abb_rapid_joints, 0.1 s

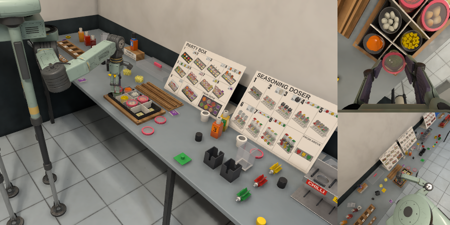R joints 99 91 -78 131 -81 98 72, 522 -192 77, 0 0 -100, -62 -79 -1, 57. Torso joints 614. Base. Camera 63 -1466 819, 44 71 -55, 87 -49 7
MoveAbsJ [98.8,91.4,-78.2,131.5,-80.9,97.6,71.6], vmax, fine, tool0;
g_MoveTo 57.3;
Set_torso [613.8];
Set_base [0.0,0.0,0.0];

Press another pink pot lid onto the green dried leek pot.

MoveAbsJ [98.7,91.4,-78.3,131.5,-81.0,97.5,71.6], vmax, fine, tool0;
g_MoveTo 40.4;
Set_base [0.0,-0.3,0.0];
